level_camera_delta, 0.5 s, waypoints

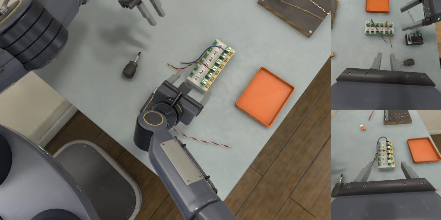R 77 769 251, 48 59 65, 81 0 -59, 88. L -21 715 428, 47 79 -40, -65 0 -76, 25. Camera 863, 0 97 23, 100 0 0

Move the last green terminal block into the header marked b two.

R492477489500500500500 L500500500
